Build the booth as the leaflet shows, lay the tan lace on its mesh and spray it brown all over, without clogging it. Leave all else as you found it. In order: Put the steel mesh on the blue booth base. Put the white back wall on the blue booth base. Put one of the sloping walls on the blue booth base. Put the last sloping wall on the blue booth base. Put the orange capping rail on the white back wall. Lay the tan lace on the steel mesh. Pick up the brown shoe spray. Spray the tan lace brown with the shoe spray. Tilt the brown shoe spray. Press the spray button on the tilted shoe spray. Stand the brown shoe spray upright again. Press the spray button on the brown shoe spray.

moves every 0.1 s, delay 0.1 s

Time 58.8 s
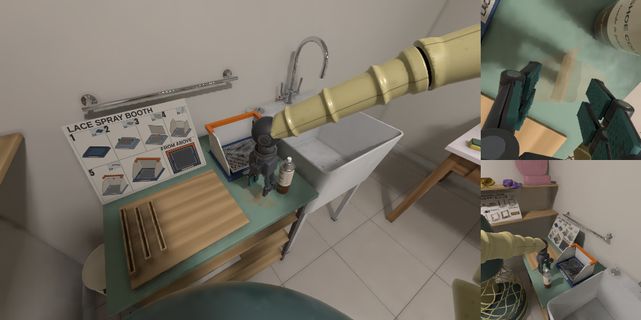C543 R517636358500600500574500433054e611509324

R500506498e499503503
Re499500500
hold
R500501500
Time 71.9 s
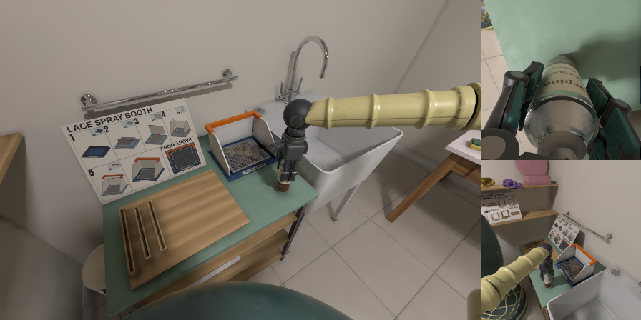C543 R540625367501600499500501600050e644538315

R492496513494525493500e475490519
R491497515494529492500e471488520
R490496515495530490500e469487520
R491497514496530489500e468488520
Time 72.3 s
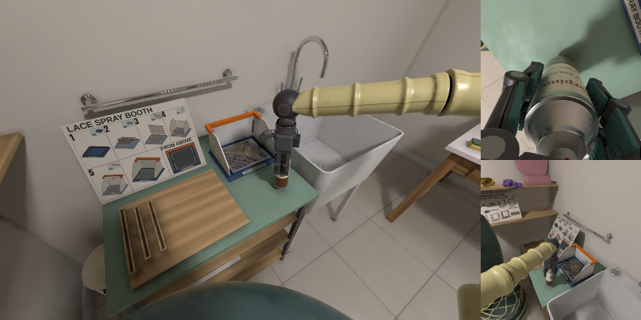C543 R537623372508599488536508593050e634534322

R491498515497529488500e467488519
R491499514497527489500e468490517
R493504510498520492500e477495513
R497509505500511495500e486500509
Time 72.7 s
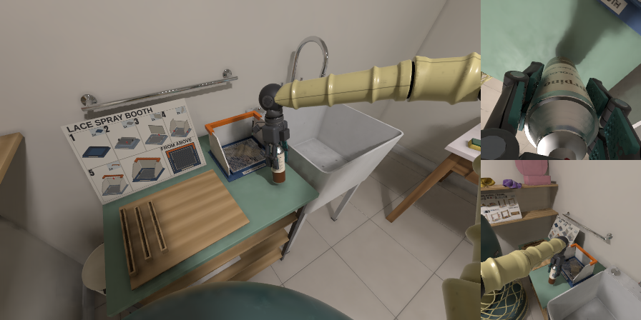C543 R533622379517596476574503567050e620529330

R499513502500504498500e494505506
R499512501500501499500
R500507500
hold
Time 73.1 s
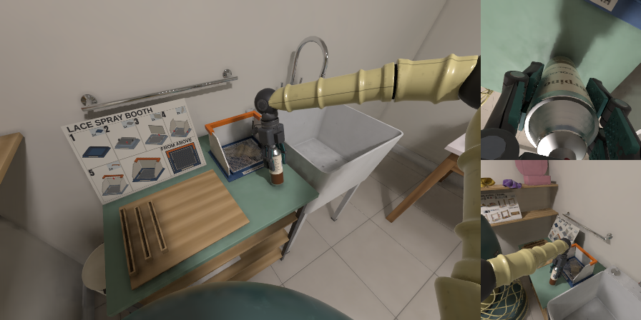C543 R532627380519595474580500559050e616531334

hold
hold
hold
hold
hold
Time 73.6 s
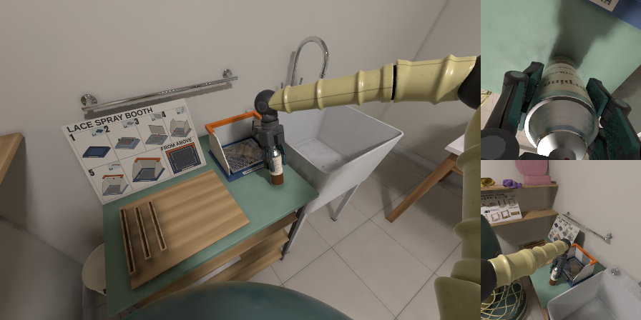C543 R532628380520595474580500559050e616531334

R500500500
hold
hold
R500501500
R500502500
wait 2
R500503500500500500509
hold
R500505499
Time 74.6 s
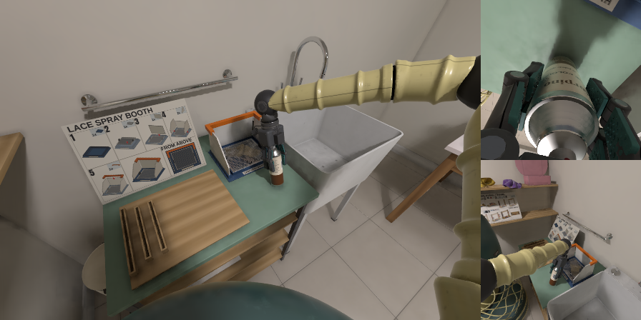C543 R532628380520594474580500559050e616531334

R501508497
R502511497
R502513497
R502512498
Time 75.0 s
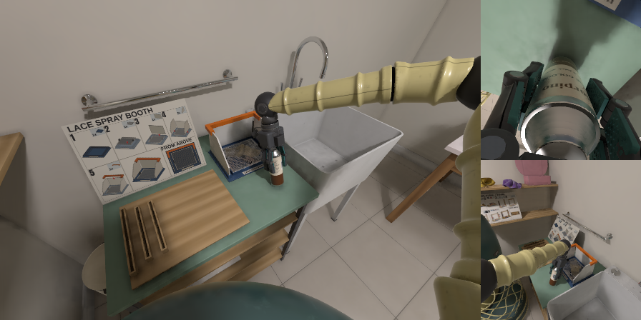C543 R533630380519594474580500559051e616532334

hold
hold
R502511498499500500490
hold
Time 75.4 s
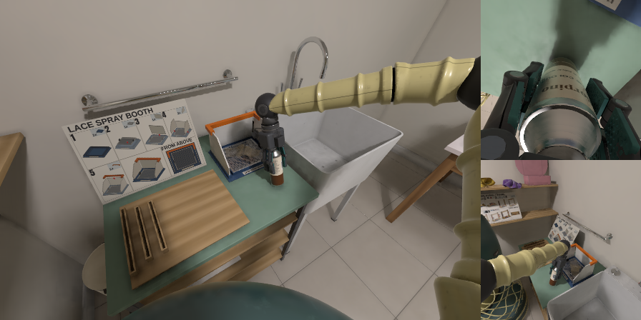C543 R533630380519595474580500559051e616531334

hold
hold
hold
hold
R500500493497501498500e500503501
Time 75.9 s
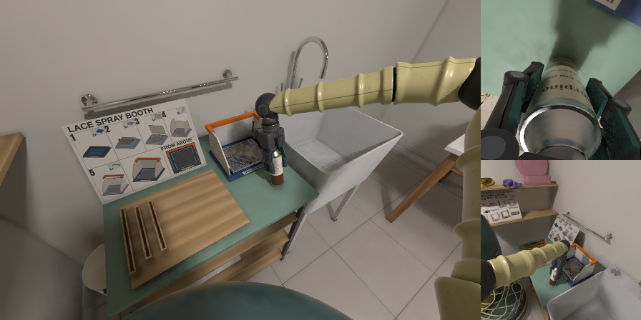C543 R533630380519595474580500559050e616531334

R499489487495503497500
R498475484494504497500
R496465481494504496500e496482495
R496463481493503495500e495483495
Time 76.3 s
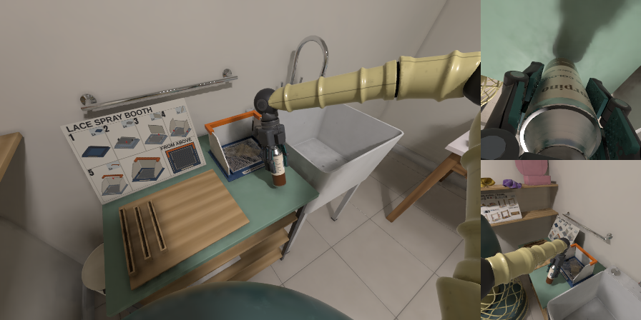C543 R533623374522592467583500556050e616529333

R497466483493503495500e494483495
R497471485494503496500e494486496
R497476488495503497500e495489497
R498486493
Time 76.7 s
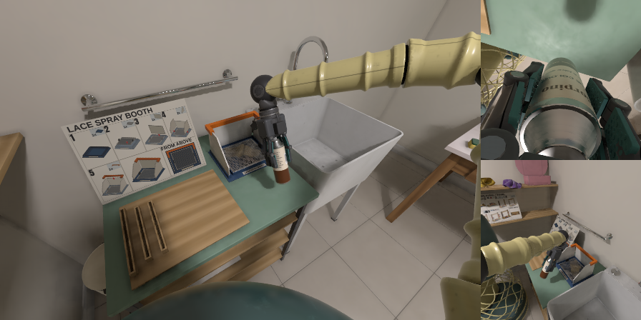C543 R531610367525587458586500552050e614522330

hold
hold
R499499500
hold
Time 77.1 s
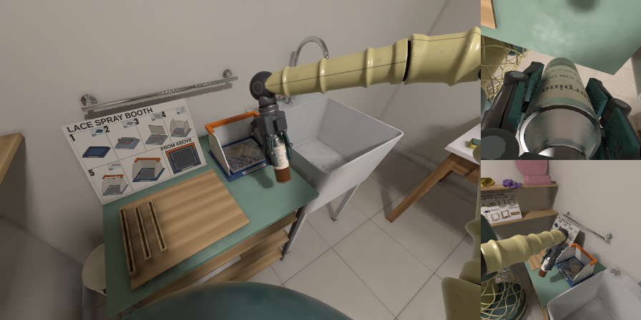C543 R531608366526586456586500551050e614520330

hold
R493497496496497498500
R487495491493494496500
R486496490493493495500
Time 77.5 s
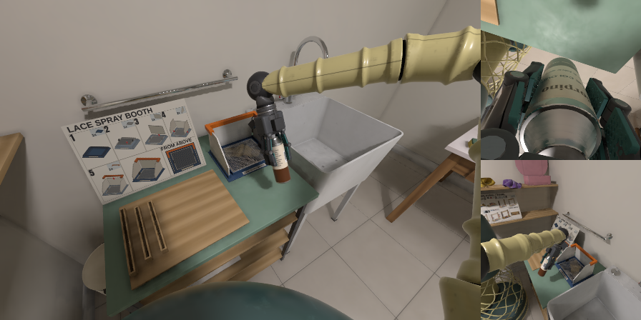C543 R529607364528584454584501553050e611520331

R490496491493493495500e474491508
R495496492492493494500e471483504
R498495492493494494500e471480500
R501496491495496495500e480482497
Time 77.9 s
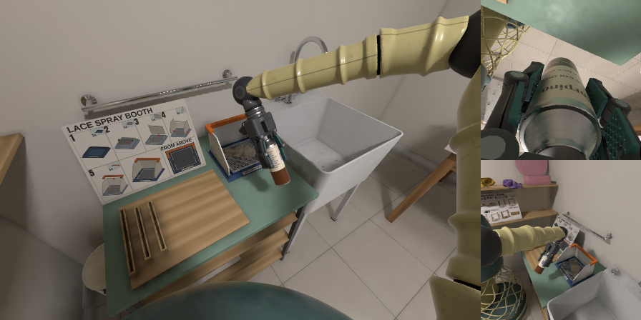C543 R526605360540576449578501562050e600516334

R505496490496498497500e488485495
R509497492496500497500e494487494
R510498494496502497500e496489494
R510498497497504498500e498490494
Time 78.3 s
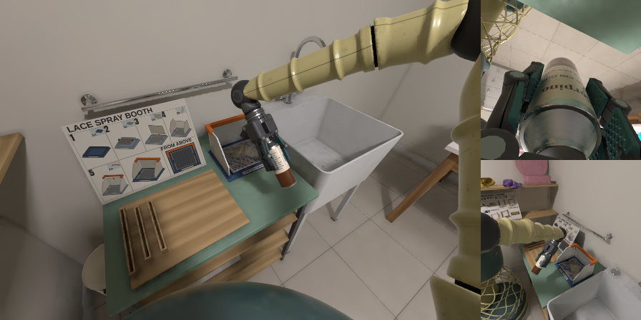C543 R529604357545570445577501564050e594509332

R511498499498505498500e500491494
R510498501499506499500e503495495
R508498503499506500500
R508499504499506499500
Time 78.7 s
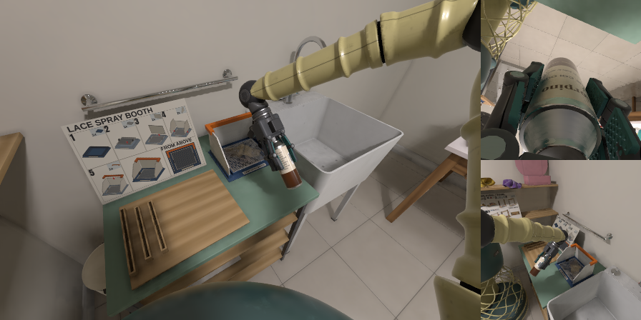C543 R533603356542568439582501557050e594506330

R508499503499507499500
R508499500499507499500
R508498498498506499500
R508498496497504498500
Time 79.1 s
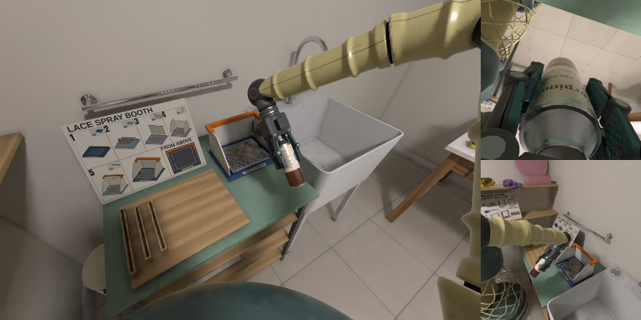C543 R536603357537566435587501549050e598506328

R507497495497504498500
R507497495497505498500
R508498498497506499500
R508499503499508500500e513505498
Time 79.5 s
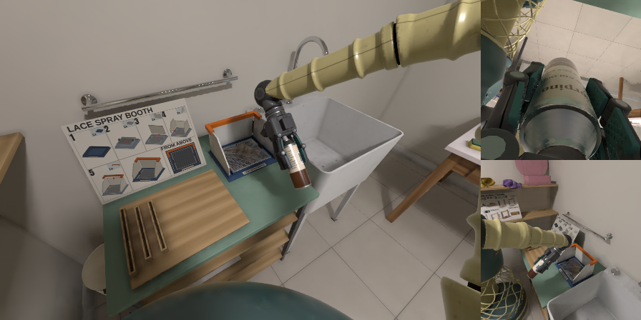C543 R540602355533562429591500542050e600506327

R507500508501510500500
R506501511503508501500
R502502512505504502500
R496502510505499502500
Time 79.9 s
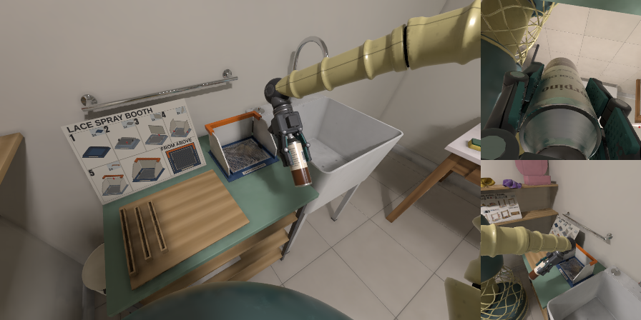C543 R543603359523564427595501531050e605508326

R491502508504495501500
R489501505503493501500
R488501503503492501500
R490501503504494501500
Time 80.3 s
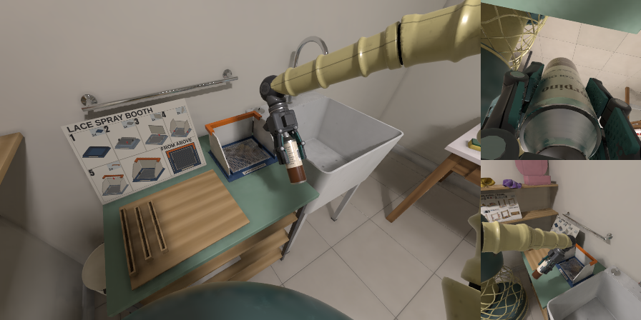C543 R540604362527569433593501538050e602507327

R491501505504496501500
R492501506503497502500
R492501505502497502500e497503503
R493500502502496501500e497502502
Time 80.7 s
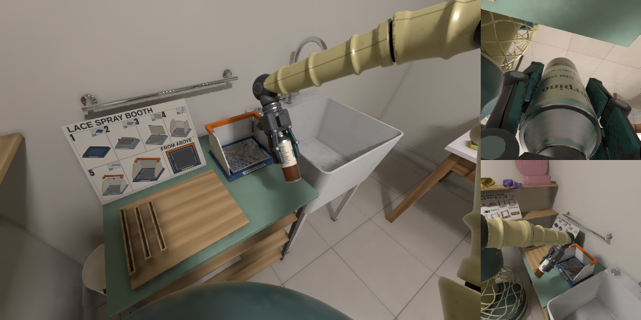C543 R536605364529573438590501544050e599506328

R493499498501496500500
R493498494500495499500
R493499492499494499500
R491500494499494500500
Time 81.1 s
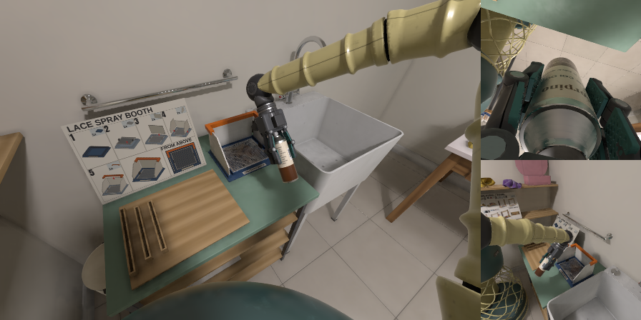C543 R533604363534573441586500550050e597506329

R490500496500494501500
R490501499503496502500
R492502502505498503500
R496502504507500505500
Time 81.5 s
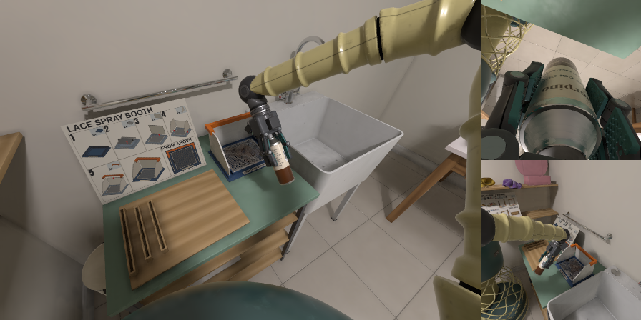C543 R529605362537575446582500557050e594505329

R499503506508503506500e516499493
R505503508509505505500e520501492
R509503510508506505500e520500491
R507501507e513500494
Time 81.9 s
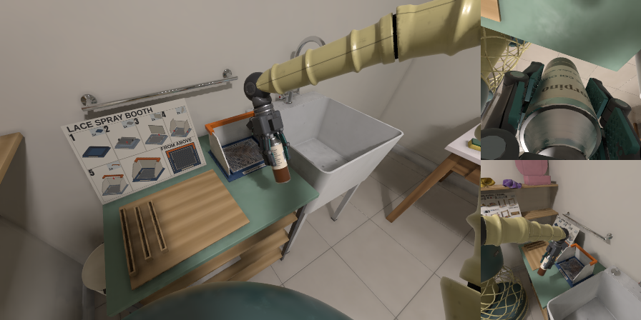C543 R530607365528584454585500553050e599505327

R502499502
hold
hold
R494497495498497498500
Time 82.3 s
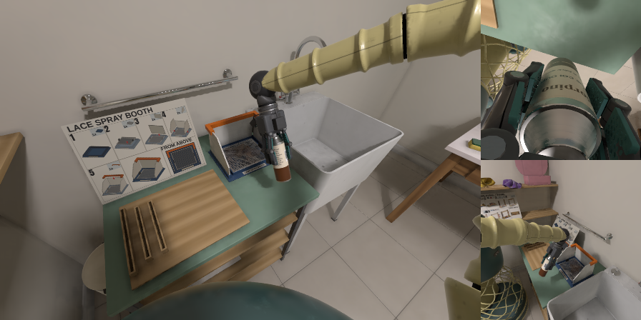C543 R531607366526585455586501551050e602505325

R490496490494495496500
R492495490492495495500
R497495494492496495500
R504496496492499495500
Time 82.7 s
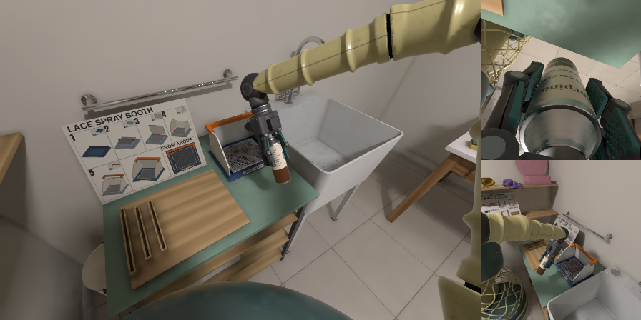C543 R528605363534580450583501556050e597504328

R506497497493501495500
R508497499496504497500
R510498502498506499500e509504499
R510500505500506500500e511505499
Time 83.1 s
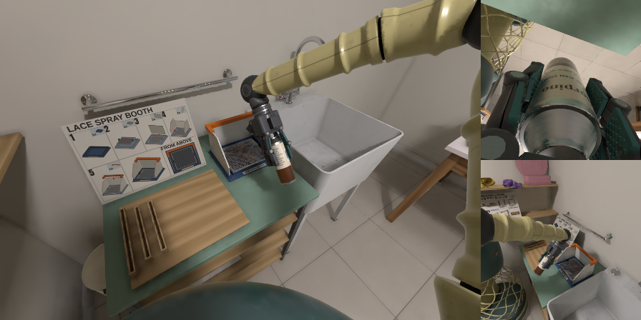C543 R531604362537574443584501554050e594505329

R508501507501506500500
R505500506501505500500
R505499504500504500500
R507498500499504500500
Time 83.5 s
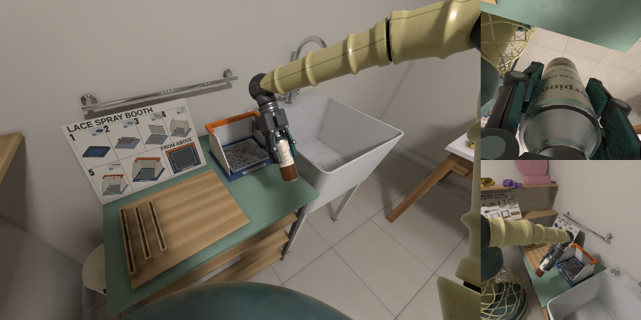C543 R534604365531574440589500546050e598507329

R507498496498503499500
R507498493497503498500
R507497493496504498500
R509497495496506499500
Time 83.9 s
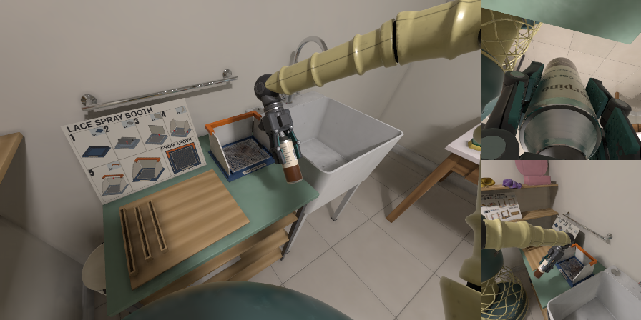C543 R538604363529571436591500541050e600506328

R511498497497507499500
R511498496497507499500e512503497
R509497494496506498500e510503497
R504497491495502498500e504501499
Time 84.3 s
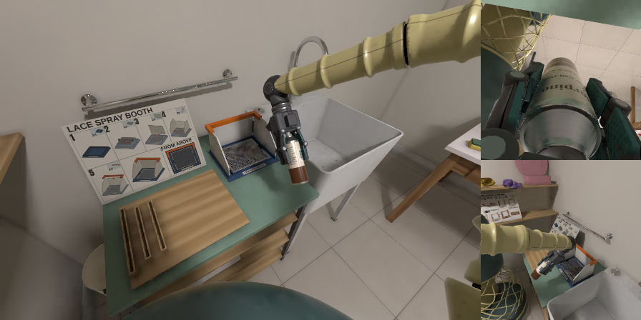C543 R542603361523568430595501532050e604507326

R499496488495498498500
R495497488496493498500
R492498490498491499500
R491499496500491500500
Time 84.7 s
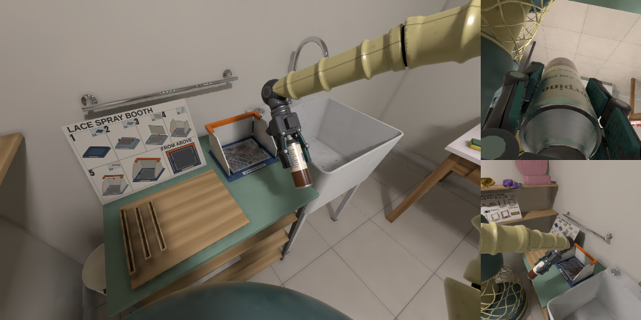C543 R542602356529562427593500537050e604507326

R491500500501492501500
R492501503503495501500
R492502505504496502500
R492501505503495502500
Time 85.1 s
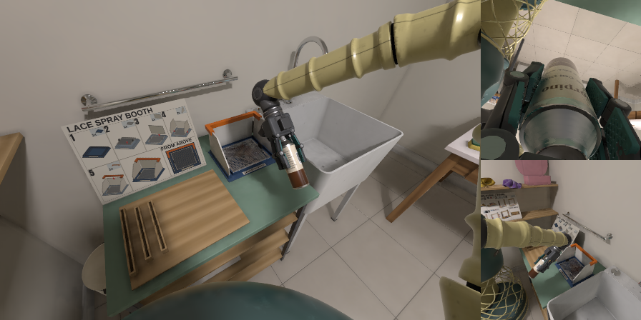C543 R538603357535565432589500546050e599506328

R491501503502495501500e495502503
R490500500502494501500
R492500497501493501500
R492499496501494500500
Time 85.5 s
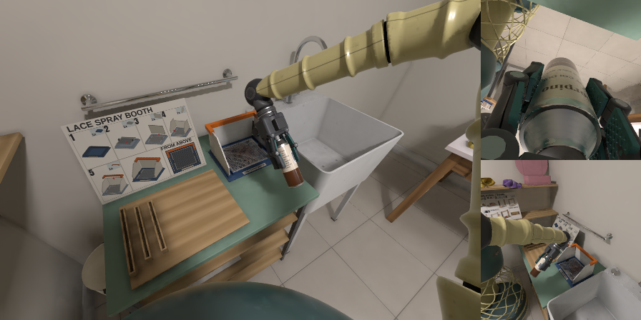C543 R534603357539568438584501554050e597506329

R491500497500494500500
R490500499501494501500
R490501500502494501500
R489501502502496502500
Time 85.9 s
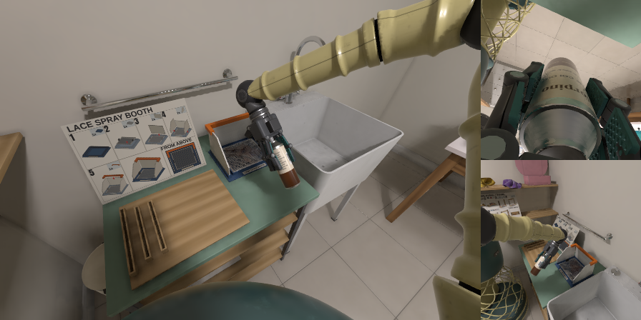C543 R531603356544569443579501562050e593505329

R489501504503497503500
R490501508504499503500e499502502
R492501510504501503500
R497503509505504504500
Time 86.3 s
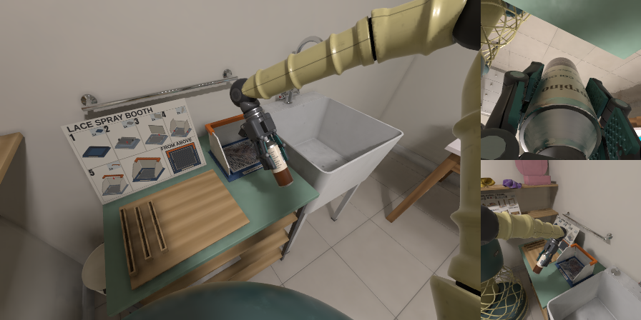C543 R526604359543574448577500564050e591505330

R501503508506506505500
R504503507507507506500
R507503509508507506500
R510503511508507505500
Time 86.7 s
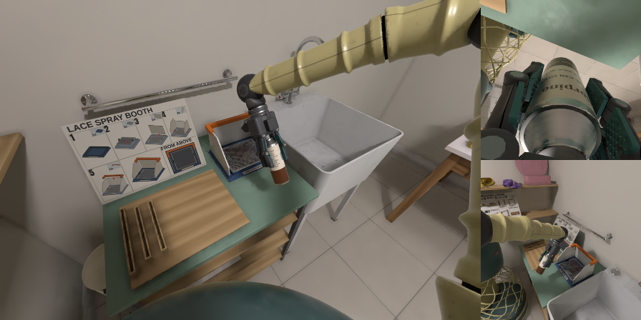C543 R527606363533581452582501557050e595505329

R512501511506507504500
R508500507504504502500e513502496
hold
hold
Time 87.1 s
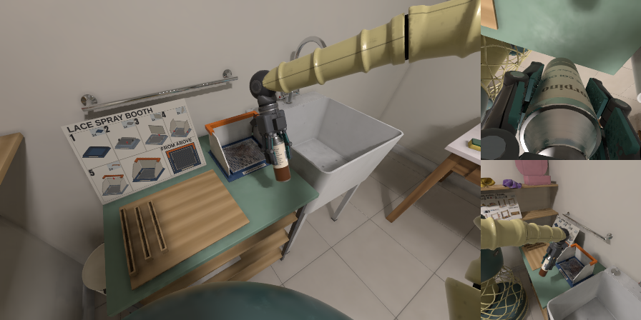C543 R531607367525586456586501551050e603506326

hold
R501512508503498502500
R503525518506496504500
R503534524507495506500e507519509
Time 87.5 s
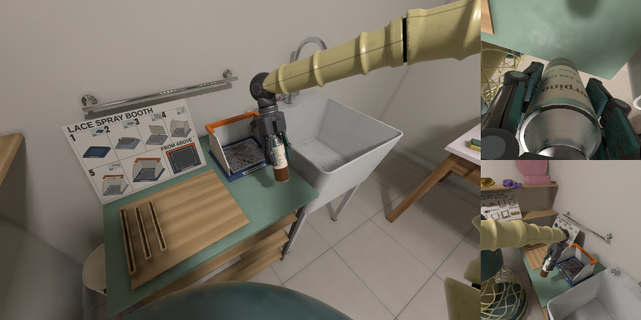C543 R531609368525587458586500552050e603507326

R503537526509494506500e508522510
R503532521508495505500
R501523513506496503500
R500517506503498502500
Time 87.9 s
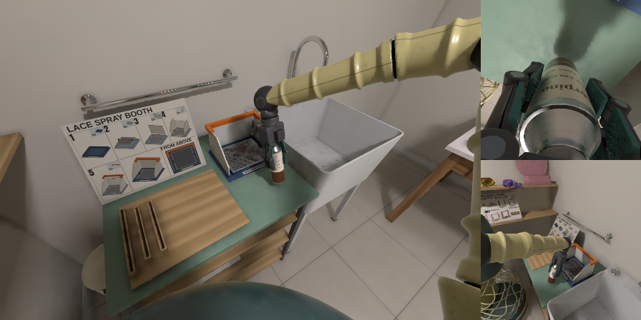C543 R532625379520593471581501559050e605514330

R500513502
R501507501
R500502500
hold
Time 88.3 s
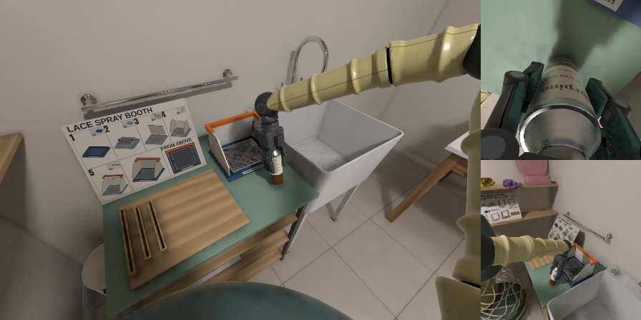C543 R533630380519594472580501560050e605517332

hold
R500501499500500500510
hold
hold
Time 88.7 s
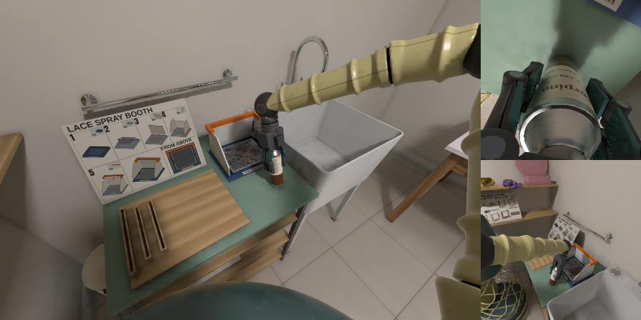C543 R532630380520594473580501560058e605516332

R500503500
hold
R500502499500500500490
hold
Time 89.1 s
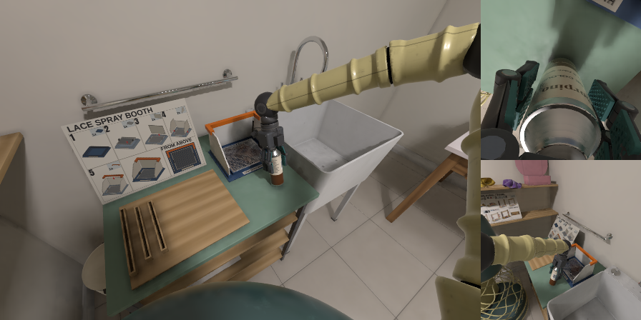C543 R532630380519594473580501560060e605516332

hold
R501502500499500500497
hold
hold
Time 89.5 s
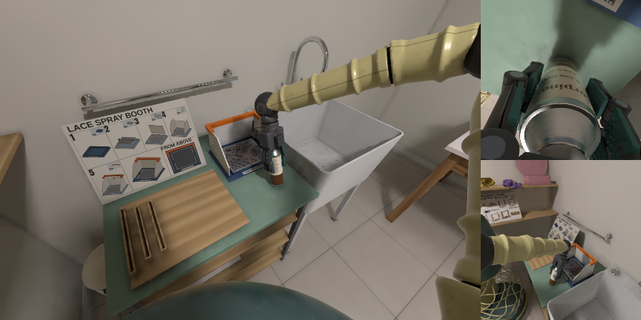C543 R532630380519594473580501560051e606516332

R500502499500500499496
R500502499500500499509
R500501500
R500498501
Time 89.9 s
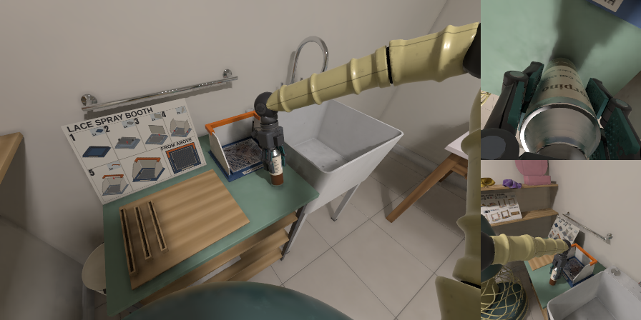C543 R532630380520594473580500560051e605516332

R500497501
hold
hold
hold
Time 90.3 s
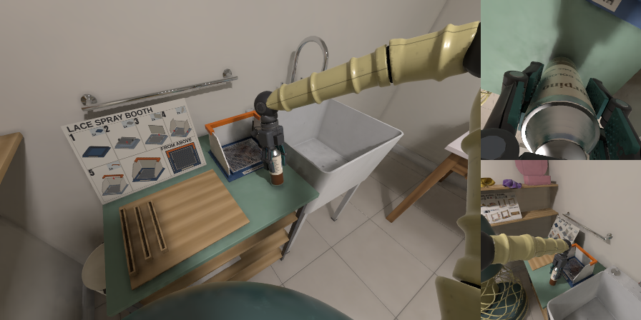C543 R532629380520594473580500560051e605516332

R499499500500500500490
Re503503501
hold
hold
hold
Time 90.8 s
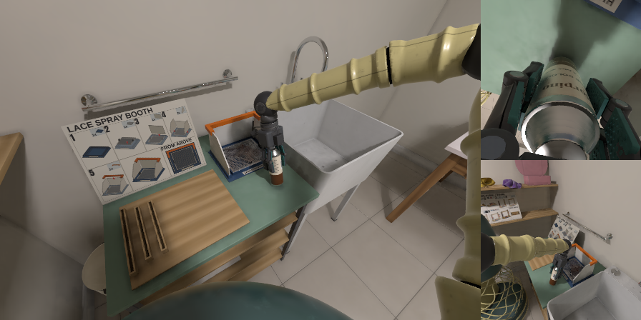C543 R532629380520594473580500560051e606517332

hold
R500498499500499501500
R501492498500496502500
R502486496501493503500
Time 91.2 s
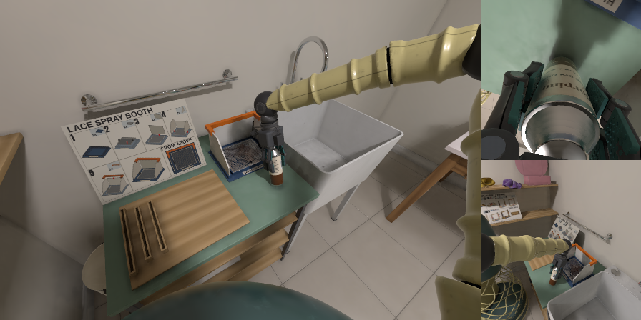C543 R532629380519594473580501560050e606517332

R503487493501488505500
R505492490502482508500
R507497488502476510500e532508485
R508498485503472511500e536511483
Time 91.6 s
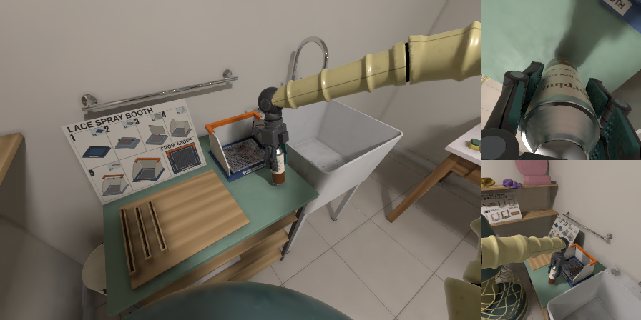C543 R534625377516596478567505574050e613515327

R508499485504470510500e536511482
R508499485505470509500e534511481
R508500485505470509500e533511480
R508501485506471508500e531512480
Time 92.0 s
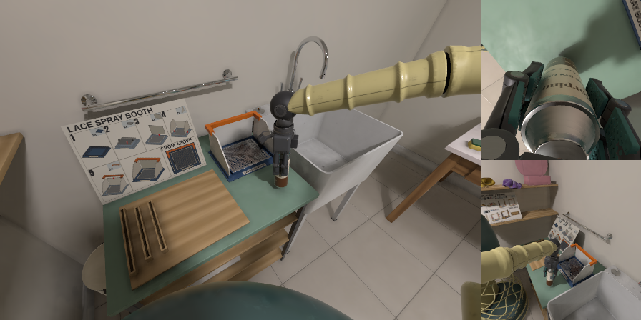C543 R537624371508599490527507596050e628520319

R506504489505478505500e523511486
R503509493503487503500
R501512497501494501500
R500512499
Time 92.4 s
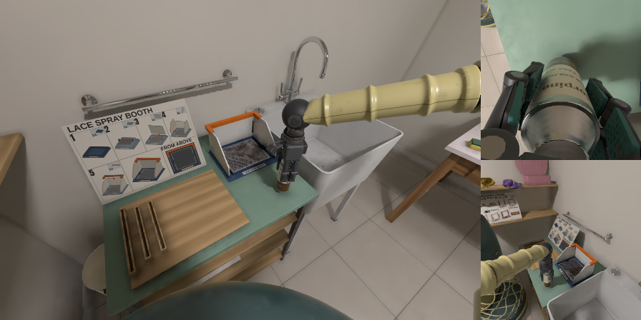C543 R540626367502600499495501600050e638525313

R500507500
hold
hold
R500501500500500500535
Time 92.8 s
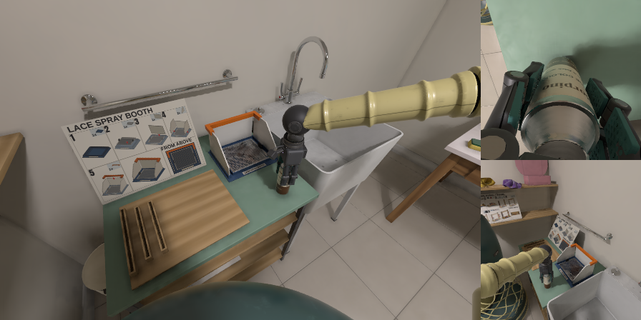C543 R540630366501600499492501600050e638526314

hold
hold
hold
hold
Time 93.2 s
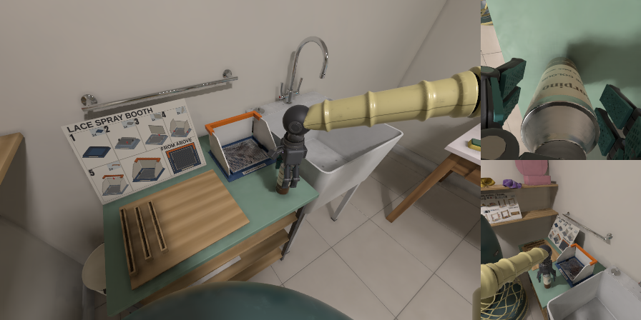C543 R540630366501600499491501600085e639526314

hold
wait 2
R499486501
R499471501e501489492
R499460499e502486488
